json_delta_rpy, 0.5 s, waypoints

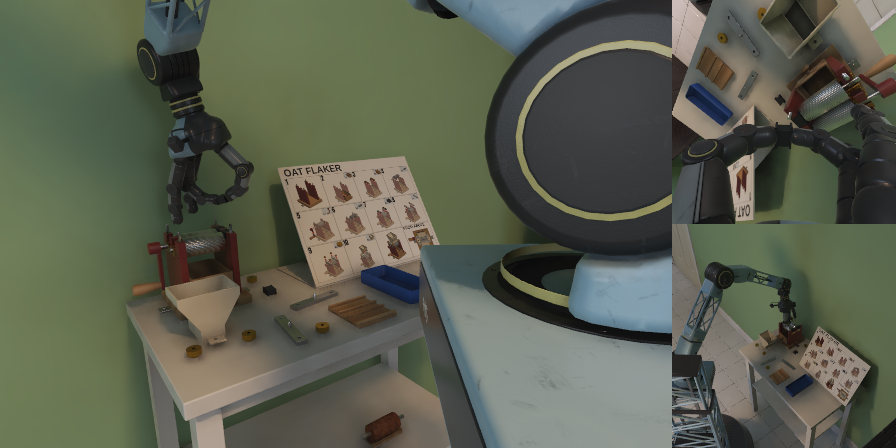R 520 -545 1019, -23 -14 -96, 97 -15 -21, 14, tips 0 -20 157, 30 95 176, 0 17 160, -30 94 176. Base. Camera 216 295 1155, 9 -97 -22, -100 -9 -4

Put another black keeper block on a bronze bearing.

{"arm": {"position": {"x": 87.8, "y": 6.6, "z": -14.7}, "rotation": {"roll": -1.6, "pitch": 1.6, "yaw": 35.1}, "grip": 0.00, "thumb": {"thumb_x": 0.0, "thumb_y": 13.2, "thumb_z": -6.2}, "index": {"index_x": 0.0, "index_y": 0.5, "index_z": -0.1}, "middle": {"middle_x": 0.0, "middle_y": -22.0, "middle_z": -13.0}, "ring": {"ring_x": 0.0, "ring_y": 0.1, "ring_z": -0.1}}}
